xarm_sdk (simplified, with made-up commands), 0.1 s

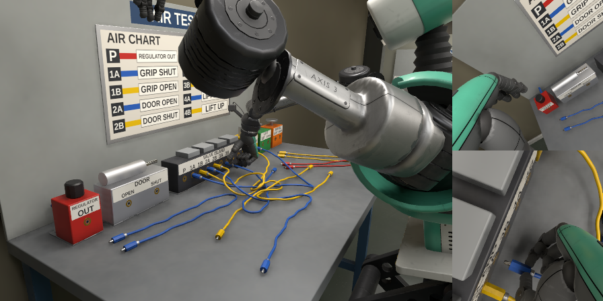R 640 -204 39, 34 56 -76, -3 -80 -60, 2, tips 17 34 107, 18 56 110, 7 45 62, -10 44 56, -23 42 51. L 470 239 487, 0 0 -100, -100 0 0, 96, tips 15 12 123, 21 -106 124, 4 -106 125, -13 -107 122, -28 -104 102. Base. Camera 39 727 404, 54 -80 -27, -83 -56 0
right.set_servo_cartesian([639.8, -203.7, 39.3, -141.4, -14.5, -13.8])
right.set_gripper_position(17)
right.move_thumb(17.5, 33.7, 106.8)
right.move_index(18.3, 56.3, 109.7)
right.move_middle(6.6, 45.0, 61.9)
right.move_ring(-10.4, 43.7, 55.6)
right.move_little(-22.7, 41.9, 50.6)
left.set_servo_cartesian([470.1, 238.9, 487.1, 179.8, 0.0, -90.0])
left.set_gripper_position(850)
left.move_thumb(15.0, 12.0, 123.1)
left.move_index(21.1, -105.7, 124.2)
left.move_middle(4.0, -106.2, 125.3)
left.move_ring(-12.6, -106.9, 121.5)
left.move_little(-28.1, -104.4, 102.2)
base.move(0.0, 0.0, 0.0)

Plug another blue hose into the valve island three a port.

right.set_servo_cartesian([640.1, -203.9, 39.7, -141.4, -14.6, -13.8])
right.set_gripper_position(0)
right.move_thumb(19.5, 45.9, 99.8)
right.move_index(21.4, 42.3, 100.7)
right.move_middle(6.6, 45.0, 62.0)
right.move_ring(-10.5, 43.8, 55.5)
right.move_little(-22.3, 41.8, 50.7)
left.set_servo_cartesian([469.7, 238.9, 487.2, 179.8, 0.0, -90.0])
